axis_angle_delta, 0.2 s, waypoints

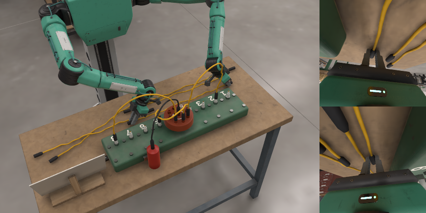R 559 -58 16, 0 -49 -87, 100 1 0, 16. L 559 529 15, 0 51 -86, -100 -1 0, 16. Base. Camera 1676 -382 1320, -63 27 -72, 44 89 -5

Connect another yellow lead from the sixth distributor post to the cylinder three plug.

right position: 0.1 0.1 0.1; gripper: 0.0
left position: -0.1 0.0 -0.2; rotation: -0.36 0.92 -0.13 0.4; gripper: 0.0
base: 0.0 0.0 0.0
